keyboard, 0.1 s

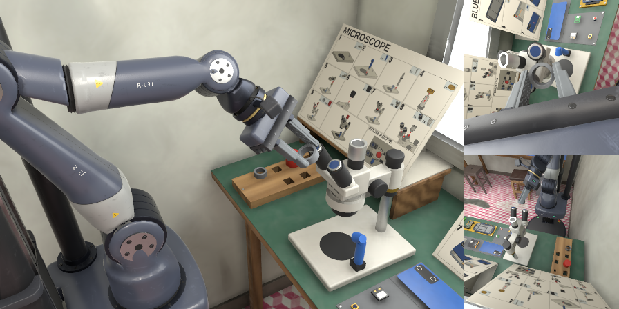R 110 444 634, 71 70 -6, -49 43 -76, 35. Base. Camera 766, -3 57 82, 100 6 0

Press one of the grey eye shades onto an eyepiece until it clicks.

> d10 s5 x35
